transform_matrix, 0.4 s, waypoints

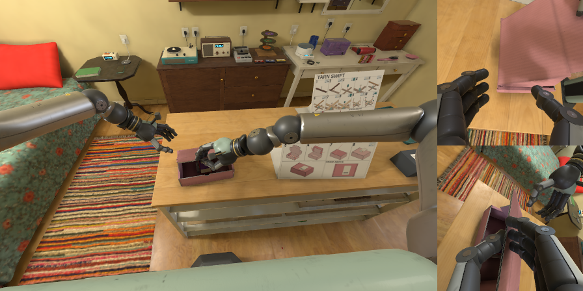R 480 22 1035, 27 73 -63, 72 27 63, 0, tips 0 -12 144, 23 2 146, 0 3 146, -23 3 146. L 606 168 983, -1 -66 -75, -100 -6 7, 67, tips 0 43 145, 23 -42 147, 0 -42 147, -23 -41 147. Base. Head -5 50. Camera 129 -6 1527, 63 -5 -77, -8 -100 0
right matrix: -0.632 0.725 0.274 0.480 0.629 0.273 0.728 0.022 0.452 0.633 -0.629 1.035; gripper: 0.000; thumb: 0.000 -0.012 0.144; index: 0.023 0.002 0.146; middle: 0.000 0.003 0.146; ring: -0.023 0.003 0.146
left matrix: 0.087 -0.996 -0.011 0.606 -0.746 -0.058 -0.663 0.168 0.660 0.066 -0.748 0.983; gripper: 0.067; thumb: 0.000 0.043 0.145; index: 0.023 -0.042 0.147; middle: 0.000 -0.042 0.147; ring: -0.023 -0.041 0.147
base: 0.000 0.000 0.000
head: -0.081 0.881

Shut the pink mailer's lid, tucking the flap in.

right matrix: -0.632 0.726 0.271 0.480 0.630 0.278 0.725 0.022 0.451 0.629 -0.633 1.034; thumb: 0.000 0.014 0.128; index: 0.023 -0.013 0.138; middle: 0.000 -0.011 0.139; ring: -0.023 -0.010 0.139
left matrix: 0.482 -0.873 -0.072 0.636 -0.588 -0.261 -0.765 0.149 0.649 0.411 -0.640 0.979; gripper: 0.068; ring: -0.023 -0.042 0.147
